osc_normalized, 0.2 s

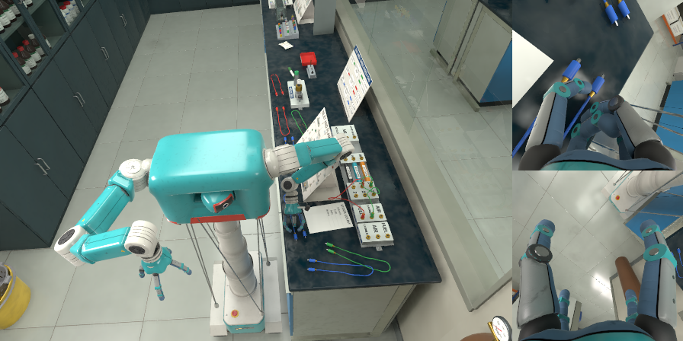R 401 -120 1290, 0 0 -100, 0 100 0, 126, tips 0 -73 123, 72 0 123, 0 72 123, -72 0 123. L 27 314 882, 71 3 -71, 71 5 71, 0, tips 0 -17 96, 19 0 123, 0 16 70, -19 0 123. Base. Camera 849 227 2226, -67 -5 -74, 3 100 -8

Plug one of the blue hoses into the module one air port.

[0.000, 0.000, 0.000, 0.000, 0.000, 0.000, -1.00, 0.000, 0.000, 0.000, 0.000, 0.000, 0.000, 0.000, 0.000, 0.000, 0.000, 0.000, 0.000, 0.017, 0.002, -0.055, 0.003, 0.001, 0.007, 1.00, 0.000, 0.000, 0.000, 0.000, 0.000, 0.000, 0.000, 0.000, 0.000, 0.000, 0.000, 0.000, 0.000, 0.000, 0.000]
